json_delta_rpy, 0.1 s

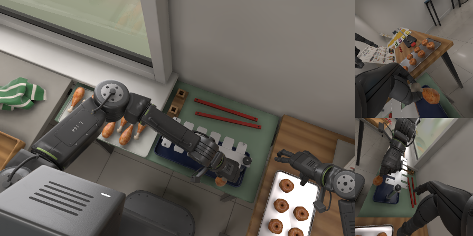R 410 -378 1032, 0 0 -100, 50 86 0, 81, tips 13 -11 103, 20 88 105, 5 90 105, -9 34 55, -18 33 50. L 336 -216 926, 0 0 -100, 1 100 0, 9, tips 13 -24 104, 13 -54 105, 5 -37 54, -9 -35 49, -18 -35 44. Base. Camera 159 -131 1839, 32 15 -93, 38 -92 -2

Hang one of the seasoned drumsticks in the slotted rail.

{"left": {"grip": 0.00}}
